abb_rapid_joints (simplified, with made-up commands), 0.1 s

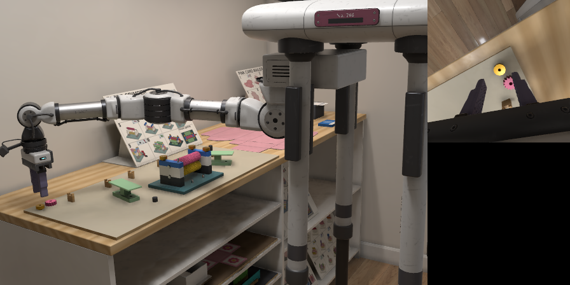R joints -12 94 -94 41 -84 91 -22, 832 371 927, -1 0 -100, 96 -27 -1, 46. Torso joints 642. Base. Camera -386 1198 1381, 57 -79 -23, -82 -57 -4
MoveAbsJ [-11.7,93.9,-94.0,40.6,-84.1,90.5,-22.1], v10, fine, tool0;
g_MoveTo 46.3;
Set_torso [642.3];
Set_base [0.0,0.0,0.0];

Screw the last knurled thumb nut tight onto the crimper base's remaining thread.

MoveAbsJ [-12.9,93.3,-94.3,38.7,-84.6,89.5,-24.7], v100, fine, tool0;
Set_base [-0.1,-0.2,0.0];
